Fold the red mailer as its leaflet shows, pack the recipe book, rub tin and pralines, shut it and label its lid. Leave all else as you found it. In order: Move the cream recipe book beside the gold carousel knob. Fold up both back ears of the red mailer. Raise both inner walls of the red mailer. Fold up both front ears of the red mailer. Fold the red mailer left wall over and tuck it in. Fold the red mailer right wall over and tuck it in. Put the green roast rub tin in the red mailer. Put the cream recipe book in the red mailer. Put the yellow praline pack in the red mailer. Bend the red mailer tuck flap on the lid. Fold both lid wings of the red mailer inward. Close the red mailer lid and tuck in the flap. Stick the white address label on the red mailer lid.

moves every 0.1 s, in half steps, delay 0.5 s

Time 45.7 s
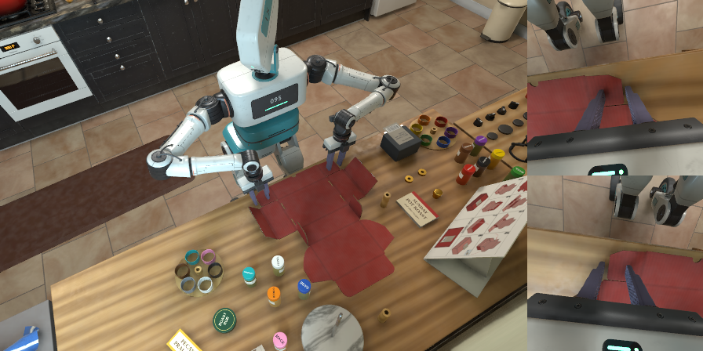C553 R479793437507600503589492546044e400714425 L557793477493600496589508546044e614735533

R507476504 L491476494
R511468507504500493500 L489468493496500507500
R516462508505500489500 L484462492495500511500
R522458512508500484500 L476458488492500516500
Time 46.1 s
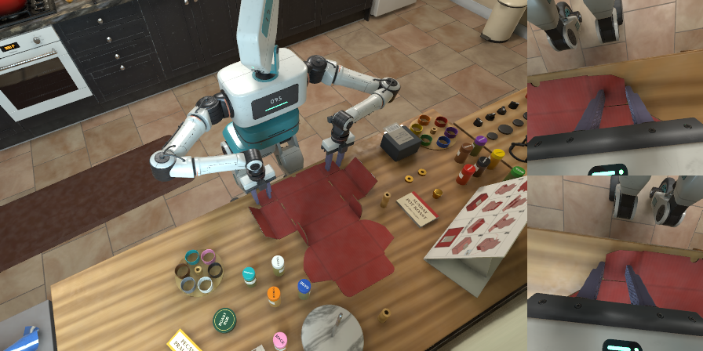C553 R480793438506600503589493546045e403714424 L556793477494600497589506546045e613735530

R529456516512500478500 L469456484488502522500
R540460521513498472500 L460458479485502527500
R549468525516498471500 L451466473484500529500
R557484529516500469500 L444484469484500531500
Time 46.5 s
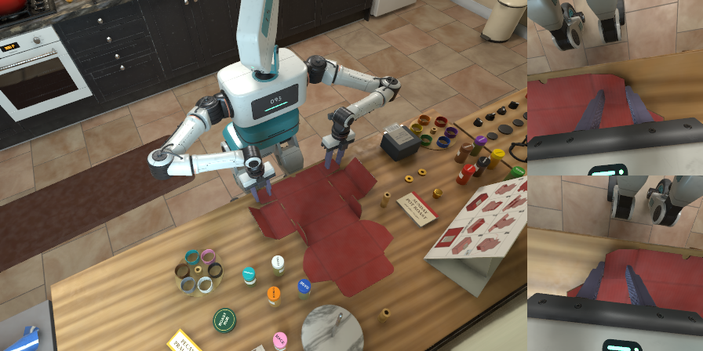C553 R481787438508600504589491545045e402712424 L555787476492600496588509546045e614734530

R560502532519500468500e484518506 L438502468483502533500
R558518531519498468500 L438518468483502535500
R553534528518498470500 L443534471485500533500
R544548524514500479500 L455550476490500524500
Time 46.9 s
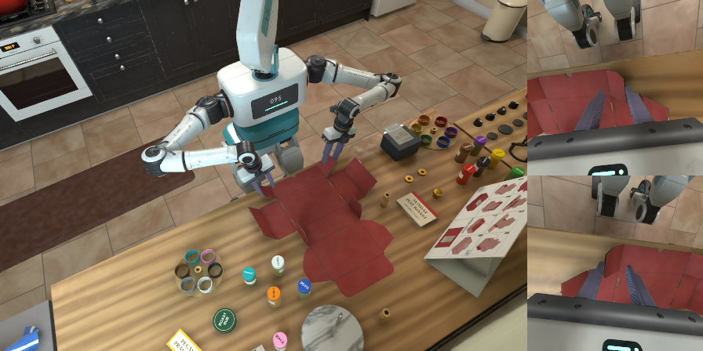C553 R486777441522597511586475544045e397711427 L549777473478597488586525544045e615731533

R542524521506500483500 L458526477490500516500
R532524519502500490500 L467526483
R526534513 L475532485
R519534507 L484532490
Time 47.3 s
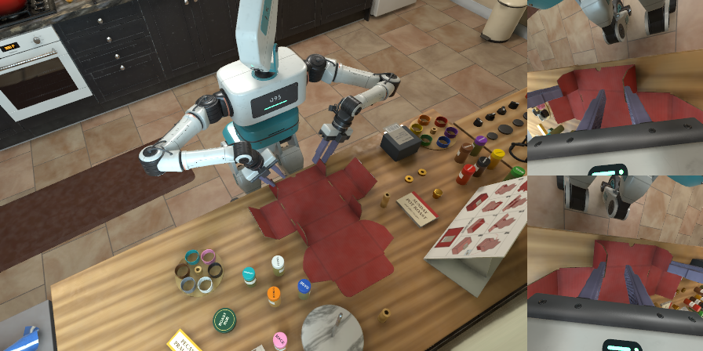C553 R497774447542588522578453541044e395713428 L538774468458588478578547540044e615734535

R511528505 L489528495
R505520503 L495520497
R502512500 L498512500500500502500
R502510500 L498512500
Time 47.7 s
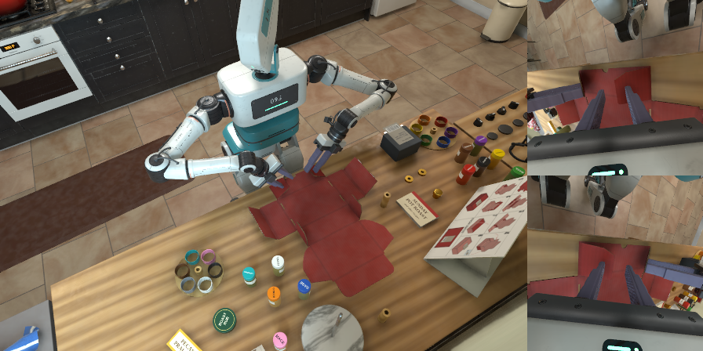C553 R506782451551582526573443538044e397719426 L529782463450582474573557538044e613742536

R502506500 L498506500
R496480499499500504500 L502480500503500497500
R489448495498500508500 L511448505504500493500
R473422485493500513500 L527424515508500485500
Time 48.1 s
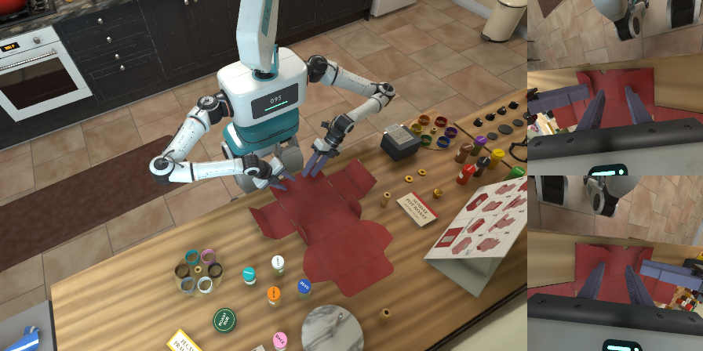C553 R508786452551582526573443538043e400722425 L528787462450582474573557537043e612745534

R455420476489500520500e492440506 L545420526511500480500
R438436468487500526500 L560434530513500474500
R434454467487500528500 L566454533513500474500
R458476479 L542476523510500484500
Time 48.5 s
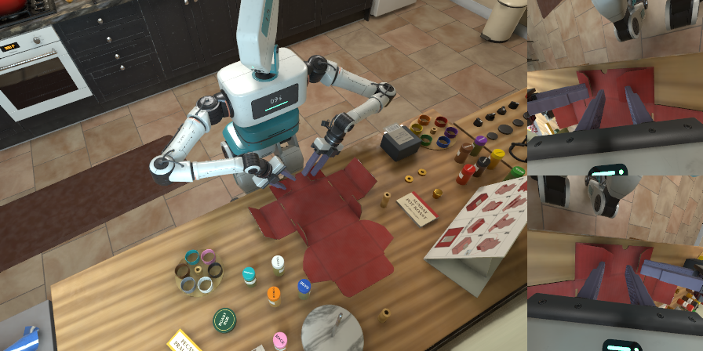C553 R507783452549584525574445538044e400721425 L528784462451583475574555538044e612744533

R485492492499500506500 L516494508
R497500497
R500500500500500502500
hold
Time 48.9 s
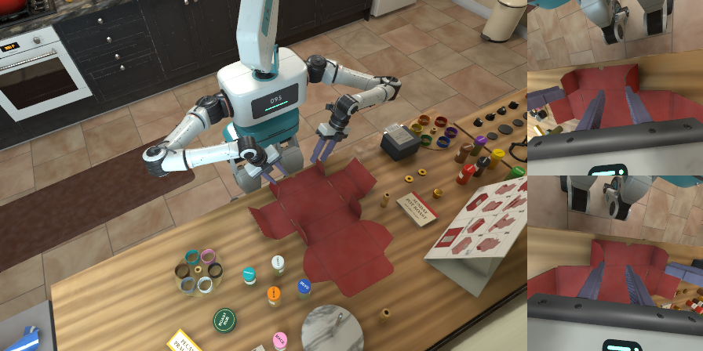C553 R497768446535592518582461542044e399710426 L539768468465592481582539542044e613733529

hold
R510504494502534507540 L495504453504502491528e482488442
R519506490503570511540 L490508409509502482500
R518508488505580514540 L487512391509500480500
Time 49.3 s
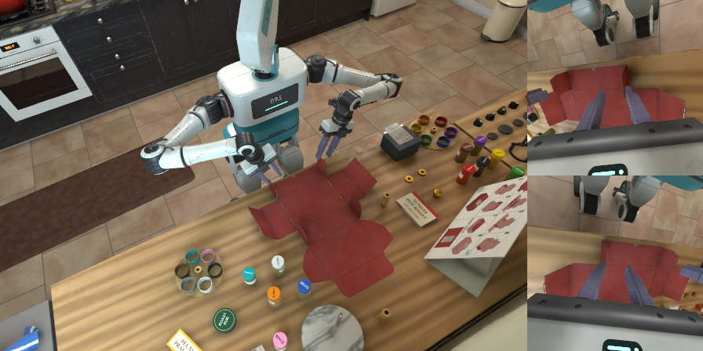C553 R493766445530594516583466543044e398708427 L543766470470594484583534543044e614729529

R511506490505580514540e539468492 L489516396509498480500
R502506490505582514540 L497538408509498480500
R496506491505582514540 L501564422507500479500
R489506493505582514540 L506586446507500479500
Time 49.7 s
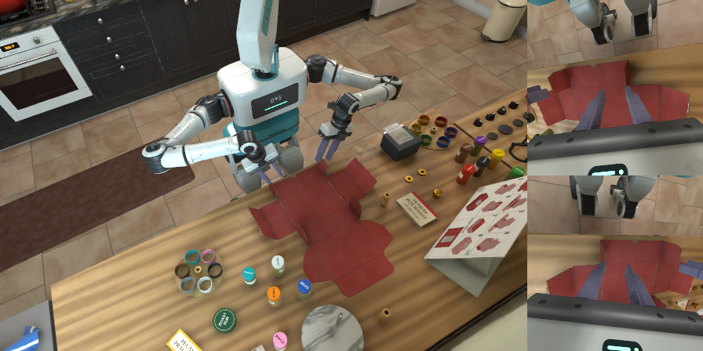C553 R495766444529595511591469527044e400707426 L542767463474596487585529543044e612728524

R485506496505582514540 L510596468507500479500
R477506500505582514540e531472502 L508580484503500486500
R476510504505576514523 L503554495
R485524502502548509500 L502536500
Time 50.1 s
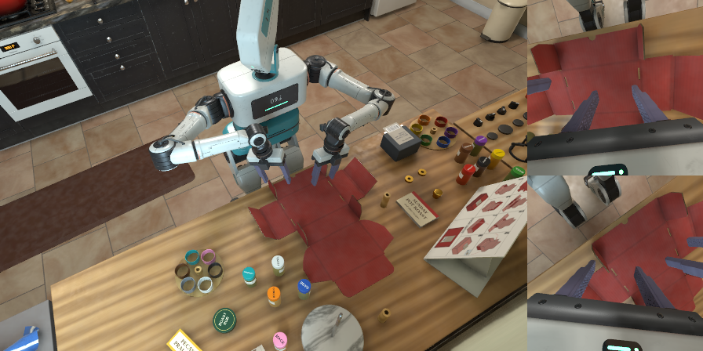C553 R496768442522598498592479467084e408700424 L540774442488599495588512546072e599725500

R496542499 L500526500
R501552496
R504550493 L502524500
R508532485
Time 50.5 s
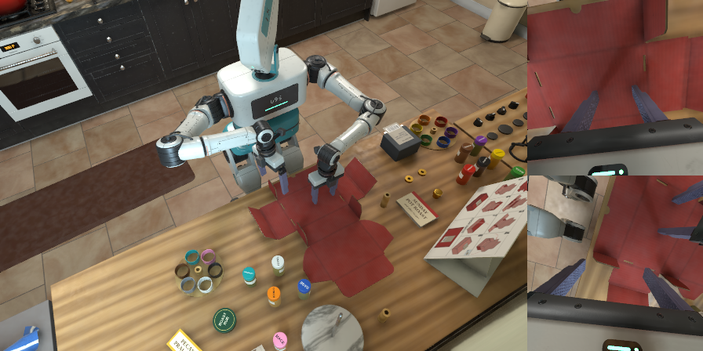C553 R492769441508599492557489419128e415695423 L542791435501600501589499546072e590730492

R512512476
R513492474
R512474476499500498500
R516464471495500497500
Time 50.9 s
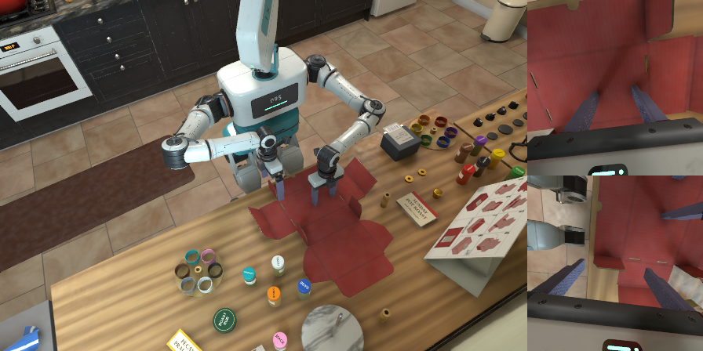C553 R491778441504600492546491411128e419697422 L541793435500600499589500546071e590731493

R520464464495500497500
R525466453495500497500
R528472445493500496500e509484504
R529482441491500496500
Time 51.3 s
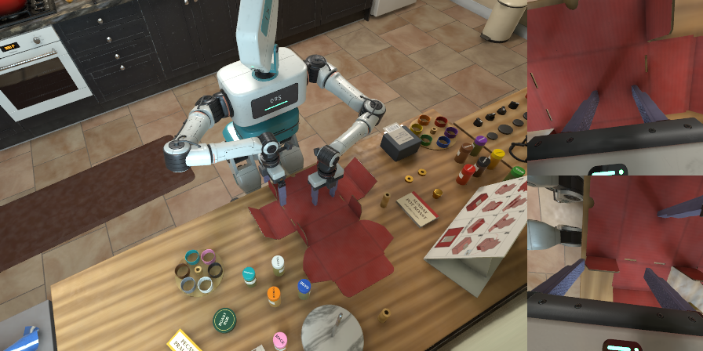C553 R493779437504600492546491412128e420700421 L541793435500600499589500546071e590731493

R530492440491500496500
R530504440
R527516445
R523524452
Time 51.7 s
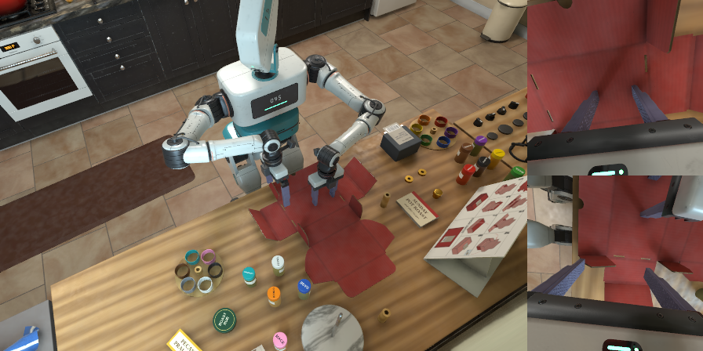C553 R497771430506599490546488412128e420697422 L541793435500600499589500546071e590731492

R519528459
R514528470
R507524479
R507504479501500502500
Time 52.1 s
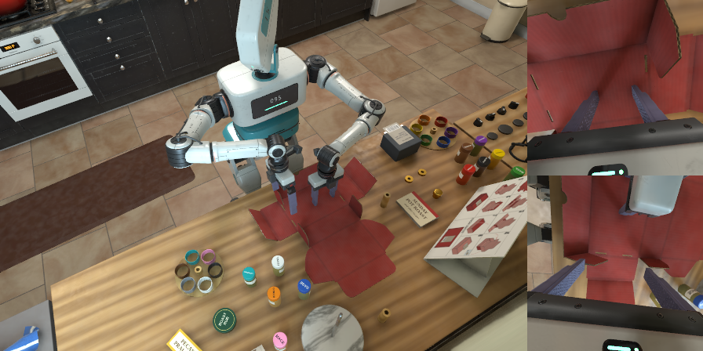C553 R503768419508599487546485412128e423696422 L541793435500600499589500546071e590731492

R511486472509500506500
R526484449515500508500
R533502434520500511500
R531526444520500511500
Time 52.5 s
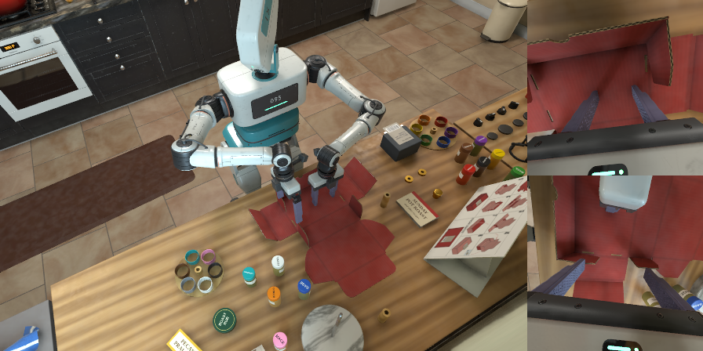C553 R507770411508599487546485412127e427698420 L541793435500600499589500546071e590731492

R522546462515500508500
R509556482509500504500
R501554496
R496536509500500500500
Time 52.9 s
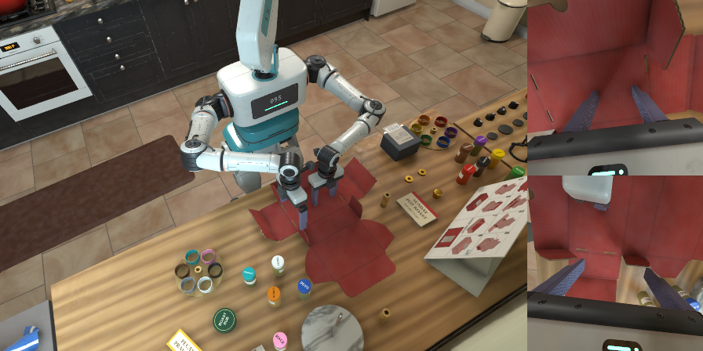C553 R510768403502600497546496411128e433699420 L541793435500600499589500546071e590731492

R491514518
R488492522501500502500e484486500
R487480528505500503500e489480501
R483472533507500504500
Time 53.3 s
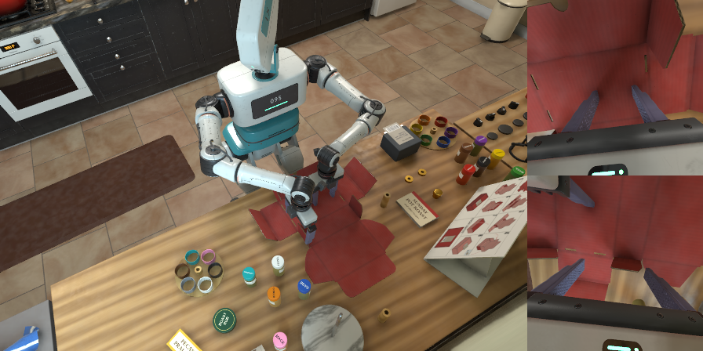C553 R514778397496600508546509412128e447706420 L541793435500600499589500546071e590731492

R480468538509498504500
R476468545511498505500
R474474553511500507500
R471484557511500507500
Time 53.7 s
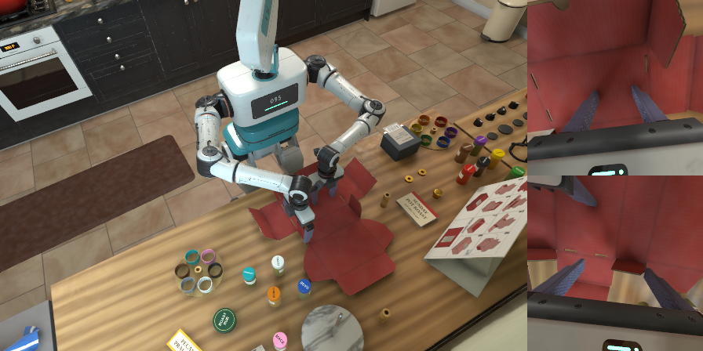C553 R512779400497600507546508411128e444706419 L541793435500600500589500545071e590731492

R471492559511500507500
R469504558
R472516555507498504500
R474524547
